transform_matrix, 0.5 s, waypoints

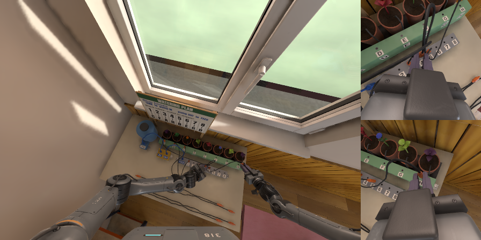R 264 -437 126, 69 16 -71, 23 -97 0, 12. L 259 -168 104, 36 -57 -74, -85 -53 0, 12. Base. Head 0 66. Camera 219 0 1017, 41 0 -91, 0 -100 0
right matrix: 0.686 0.229 0.691 0.264 0.165 -0.973 0.159 -0.437 0.709 0.005 -0.706 0.126; gripper: 0.012
left matrix: 0.393 -0.847 0.357 0.259 -0.627 -0.531 -0.570 -0.168 0.673 0.000 -0.740 0.104; gripper: 0.012
base: 0.000 0.000 0.000
head: 0.000 1.154

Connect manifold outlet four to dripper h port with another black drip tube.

right matrix: 0.681 0.214 0.701 0.265 0.146 -0.977 0.156 -0.438 0.718 -0.003 -0.696 0.102; gripper: 0.000
left matrix: 0.393 -0.846 0.359 0.260 -0.626 -0.532 -0.570 -0.168 0.673 -0.001 -0.739 0.076; gripper: 0.000
